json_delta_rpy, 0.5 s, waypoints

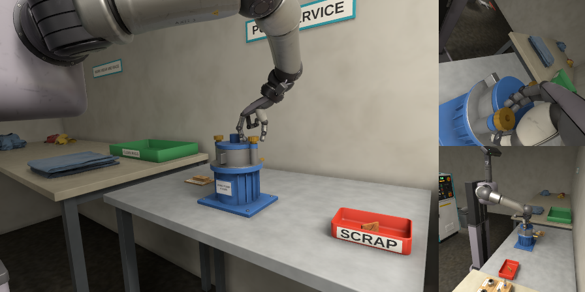R 489 -205 200, 0 -1 -100, -26 97 -1, 37, tips 12 14 105, 20 63 105, 6 64 106, -8 34 52. Base. Camera -114 -596 292, 75 64 -15, 64 -76 -5

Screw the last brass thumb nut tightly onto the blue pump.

{"arm": {"position": {"x": 0.0, "y": 0.7, "z": 0.9}, "rotation": {"roll": 0.6, "pitch": -0.3, "yaw": 72.0}, "thumb": {"thumb_x": 0.5, "thumb_y": 0.4, "thumb_z": 0.0}, "index": {"index_x": 0.0, "index_y": 0.1, "index_z": 0.0}, "middle": {"middle_x": 0.0, "middle_y": -1.0, "middle_z": 0.0}, "ring": {"ring_x": 0.0, "ring_y": 0.3, "ring_z": 2.8}}, "base": {"forward": -0.2, "left": -0.1, "turn_left": 0.0}}
